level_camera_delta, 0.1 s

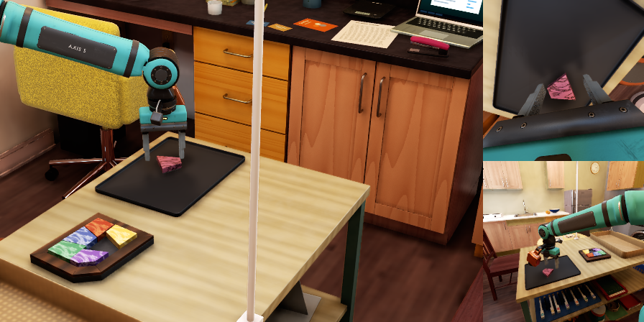R -175 865 1678, 1 100 -2, -99 0 -16, 73. Camera 1741, 1 46 89, 100 -2 0

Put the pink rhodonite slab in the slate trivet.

R511509527501490501500
